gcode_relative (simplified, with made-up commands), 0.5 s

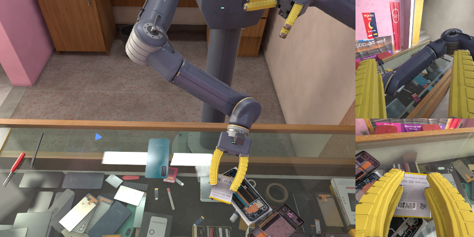R 789 -231 75, 76 -41 -50, -48 -88 0, 36. L 471 -66 412, 51 -86 -7, -84 -51 19, 110. Camera 1161 -427 798, -67 11 -74, 16 99 0

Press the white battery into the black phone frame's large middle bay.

T1 G91 G1 X2.1 Y27.2 Z-0.9 A0.1 B0.1 C19.1 S33.7
